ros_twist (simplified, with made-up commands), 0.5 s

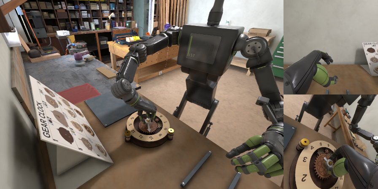R 513 -32 909, 3 14 -99, -84 54 5, 12, tips 15 29 125, 15 66 125, 7 46 63, -10 43 56, -22 42 51. L 566 308 1029, 60 -56 -58, -78 -24 -58, 50, tips 15 -15 124, 23 -79 126, 6 -79 125, -10 -41 66, -21 -39 59. Base. Camera 886 252 1362, -63 -55 -54, -67 75 2

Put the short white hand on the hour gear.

right_twist: {linear: {x: -0.001, y: -0.001, z: -0.003}, angular: {x: 0.00, y: 0.00, z: 0.00}}
right_gripper: {position: 0.000}
right_thumb: {thumb_x: 0.000, thumb_y: 0.000, thumb_z: 0.000}
right_index: {index_x: 0.000, index_y: 0.000, index_z: 0.000}
right_middle: {middle_x: 0.000, middle_y: 0.000, middle_z: 0.000}
right_ring: {ring_x: 0.000, ring_y: 0.000, ring_z: 0.000}
right_little: {little_x: 0.000, little_y: 0.000, little_z: 0.000}
left_twist: {linear: {x: 0.000, y: 0.001, z: 0.000}, angular: {x: 0.00, y: 0.00, z: 0.00}}
left_gripper: {position: 0.050}
left_thumb: {thumb_x: 0.000, thumb_y: 0.000, thumb_z: 0.000}
left_index: {index_x: 0.000, index_y: 0.000, index_z: 0.000}
left_middle: {middle_x: 0.000, middle_y: 0.000, middle_z: 0.000}
left_ring: {ring_x: 0.000, ring_y: 0.000, ring_z: 0.000}
left_little: {little_x: 0.000, little_y: 0.000, little_z: 0.000}
cmd_vel: {linear: {x: 0.000, y: 0.000}, angular: {z: 0.000}}
